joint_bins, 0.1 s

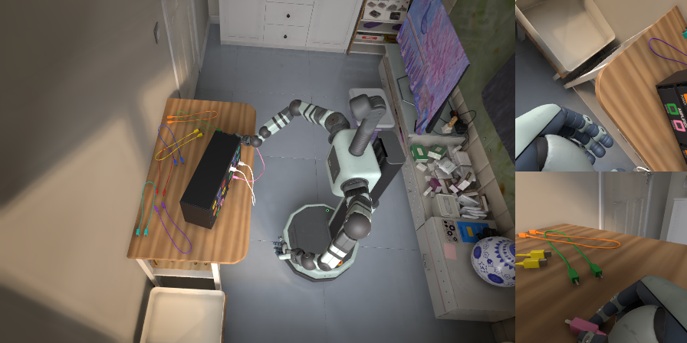R joints 51 56 96 83 5 59 -6, 600 -421 10, 74 8 -66, 11 -99 0, 1, tips 14 29 104, 14 49 104, 6 37 54, -8 34 48. L joints 155 38 -41 120 -43 -22 52, 416 305 219, 28 -94 -19, -43 -30 86, 24, tips 12 -21 104, 18 -58 106, 3 -57 105, -10 -58 102. Torso joints 714. Base. Camera 637 867 1658, -10 -54 -83, -99 9 5

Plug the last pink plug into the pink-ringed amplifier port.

125 131 138 134 132 131 124 0 128 125 129 127 132 129 128 129 127 128 128 128 129 127 128 128 128 128 128 74 128 128 128 128 128 128 128 128 128 128 128 128 127 128 128 128
